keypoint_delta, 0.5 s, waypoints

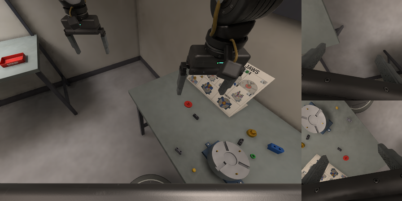R 141 257 235, 0 100 0, -100 0 0, 110. L -240 279 475, 0 100 0, -100 0 0, 110. Base. Head 0 52. Camera 1514, 0 79 61, 100 0 0

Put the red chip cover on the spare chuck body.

R502500499499500500499499500 L502499499500500501500501501 B499500346
